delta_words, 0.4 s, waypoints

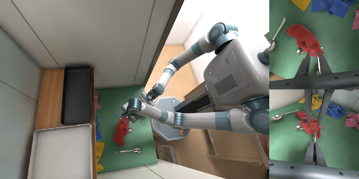R 117 1007 255, -57 68 -46, -63 0 78, 6. L 54 965 187, -11 99 -10, -64 1 77, 30. Base. Camera 1850, 11 91 40, 99 -12 0

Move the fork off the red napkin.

R right 4 up 4 away 3 tipnear 1 close 6 L right 4 away 8 tipaway 1 tipright 1 B500500500
